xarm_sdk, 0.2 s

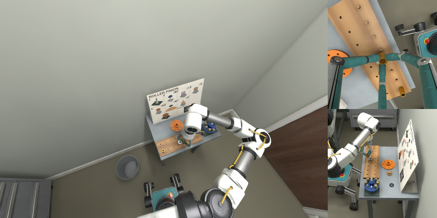R 402 -216 892, 0 0 -100, -66 75 0, 12, tips 0 -12 198, 11 7 199, -10 6 199. Base. Camera 195 -24 1724, 50 -12 -86, -24 -97 0
arm.set_servo_cartesian([401.9, -216.3, 891.7, 180.0, 0.1, -138.7])
arm.set_gripper_position(56)
arm.move_thumb(0.0, -11.8, 198.1)
arm.move_index(11.4, 6.7, 198.9)
arm.move_middle(-10.0, 5.6, 198.9)
base.move(0.0, 0.0, 0.0)

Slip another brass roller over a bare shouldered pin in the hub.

arm.set_servo_cartesian([420.4, -280.6, 916.4, 180.0, 0.2, -139.6])
arm.set_gripper_position(0)
arm.move_thumb(0.0, -3.3, 195.2)
arm.move_index(-2.1, -1.1, 193.2)
arm.move_middle(2.9, -0.6, 193.9)
base.move(0.0, 0.1, 0.0)
